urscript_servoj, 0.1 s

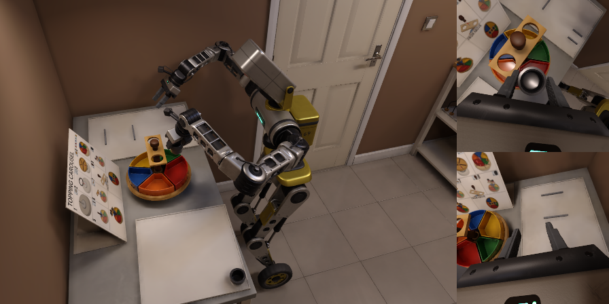R joints 123 71 -109 118 -106 61 45, 511 -285 237, 71 9 -70, 13 -99 0, 51. L joints 106 38 -81 97 -73 76 -2, 476 58 270, 22 -46 -86, -90 -43 0, 55. Torso joints 417. Base. Camera 579 1116 1188, -21 -71 -68, -97 26 3
servoj([2.1399, 1.2337, -1.8962, 2.0563, -1.8486, 1.0665, 0.7889]) # right
rq_move(136) # right
servoj([1.8571, 0.6599, -1.4220, 1.6955, -1.2777, 1.3212, -0.0355]) # left
rq_move(127) # left
set_torso([0.417])
set_base([0.000, 0.000, 0.0000])

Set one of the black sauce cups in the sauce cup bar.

servoj([2.1400, 1.2345, -1.8959, 2.0559, -1.8467, 1.0658, 0.7869]) # right
servoj([1.9012, 0.5022, -1.3992, 1.4830, -1.2498, 1.3733, -0.0887]) # left
rq_move(150) # left
set_base([0.000, 0.000, 0.0002])
